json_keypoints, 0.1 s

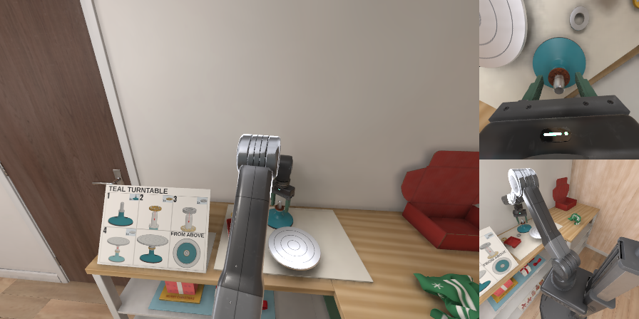R 619 -269 989, 0 0 -100, 76 65 -1, 64. Base. Camera -76 -10 1554, 91 -9 -41, -10 -100 0
{"arm": {"points": [619.6, -269.1, 1109.0, 587.3, -296.7, 989.2, 650.9, -242.2, 988.8]}, "base": [0.0, 0.0, 0.000]}

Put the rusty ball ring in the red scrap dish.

{"arm": {"points": [619.7, -268.6, 1109.1, 602.6, -283.1, 989.2, 635.8, -254.7, 989.0]}, "base": [0.2, -0.1, 0.000]}
